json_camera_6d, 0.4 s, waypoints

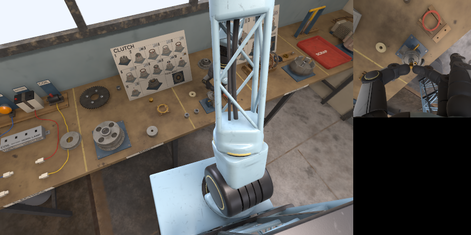R 206 -143 925, 0 52 85, 89 39 -24, 4, tips 0 -17 158, 30 102 174, 0 11 160, -30 107 171. Camera 835, 0 -53 -85
{"arm": {"position": [0.206, -0.143, 0.925], "rotation": [0.462, -0.754, 0.466, 0.887, 0.394, -0.241], "gripper": 0.004, "thumb": [0.000, -0.017, 0.158], "index": [0.030, 0.102, 0.174], "middle": [0.000, 0.011, 0.160], "ring": [-0.030, 0.107, 0.171]}}

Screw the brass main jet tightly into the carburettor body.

{"arm": {"position": [0.206, -0.144, 0.926], "rotation": [-0.322, -0.805, 0.498, 0.947, -0.271, 0.174], "gripper": 0.013, "thumb": [0.000, -0.019, 0.158], "index": [0.030, 0.119, 0.162], "middle": [0.000, 0.017, 0.160], "ring": [-0.030, 0.119, 0.163]}}
